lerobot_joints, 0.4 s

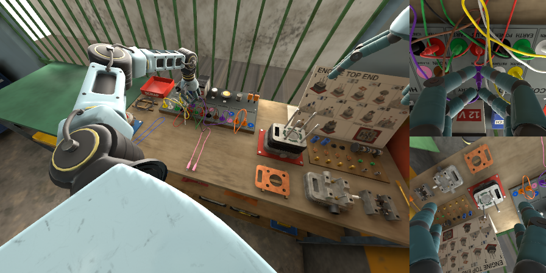R joints 126 -11 -128 24 -36 107 121, 548 -25 1226, 0 0 -100, 0 100 0, 112, tips 19 -66 131, 19 66 131, -19 66 131, -19 -66 131. L joints 101 66 -121 67 -79 69 114, 511 520 899, 5 3 -100, -43 90 0, 5, tips 18 11 130, 19 -10 129, -19 -9 129, -19 9 129. Torso joints 707. Base. Head 43 54. Camera 108 52 1398, 43 40 -81, 68 -74 0
{"right_j1.pos": 126.3, "right_j2.pos": -11.4, "right_j3.pos": -127.5, "right_j4.pos": 24.1, "right_j5.pos": -36.5, "right_j6.pos": 106.9, "right_j7.pos": 121.3, "right_grip.pos": 100, "right_thumb_x.pos": 18.6, "right_thumb_y.pos": -65.9, "right_thumb_z.pos": 131.2, "right_index_x.pos": 18.6, "right_index_y.pos": 65.7, "right_index_z.pos": 131.2, "right_middle_x.pos": -18.6, "right_middle_y.pos": 65.7, "right_middle_z.pos": 131.2, "right_ring_x.pos": -18.6, "right_ring_y.pos": -65.7, "right_ring_z.pos": 131.2, "left_j1.pos": 100.6, "left_j2.pos": 65.6, "left_j3.pos": -120.7, "left_j4.pos": 66.9, "left_j5.pos": -78.9, "left_j6.pos": 69.3, "left_j7.pos": 114.1, "left_grip.pos": 4, "left_thumb_x.pos": 18.5, "left_thumb_y.pos": 11.5, "left_thumb_z.pos": 129.8, "left_index_x.pos": 18.6, "left_index_y.pos": -9.7, "left_index_z.pos": 129.4, "left_middle_x.pos": -18.6, "left_middle_y.pos": -9.2, "left_middle_z.pos": 129.2, "left_ring_x.pos": -18.6, "left_ring_y.pos": 9.0, "left_ring_z.pos": 128.8, "t1.pos": 707.4, "forward.pos": 0.0, "left.pos": 0.0, "turn_left.pos": 0.0, "pan.pos": 42.6, "tilt.pos": 53.7}

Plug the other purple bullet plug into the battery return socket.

{"right_j1.pos": 126.3, "right_j2.pos": -11.4, "right_j3.pos": -127.5, "right_j4.pos": 24.1, "right_j5.pos": -36.5, "right_j6.pos": 106.9, "right_j7.pos": 121.3, "right_grip.pos": 100, "right_thumb_x.pos": 18.6, "right_thumb_y.pos": -65.8, "right_thumb_z.pos": 131.2, "right_index_x.pos": 18.6, "right_index_y.pos": 65.7, "right_index_z.pos": 131.2, "right_middle_x.pos": -18.6, "right_middle_y.pos": 65.7, "right_middle_z.pos": 131.2, "right_ring_x.pos": -18.6, "right_ring_y.pos": -65.7, "right_ring_z.pos": 131.2, "left_j1.pos": 98.8, "left_j2.pos": 65.1, "left_j3.pos": -120.7, "left_j4.pos": 65.5, "left_j5.pos": -78.1, "left_j6.pos": 68.1, "left_j7.pos": 113.1, "left_grip.pos": 10, "left_thumb_x.pos": 18.5, "left_thumb_y.pos": 13.9, "left_thumb_z.pos": 131.4, "left_index_x.pos": 18.6, "left_index_y.pos": -13.3, "left_index_z.pos": 131.2, "left_middle_x.pos": -18.6, "left_middle_y.pos": -13.8, "left_middle_z.pos": 131.5, "left_ring_x.pos": -18.6, "left_ring_y.pos": 14.4, "left_ring_z.pos": 130.9, "t1.pos": 707.3, "forward.pos": 0.0, "left.pos": -0.1, "turn_left.pos": 0.0, "pan.pos": 42.6, "tilt.pos": 53.7}
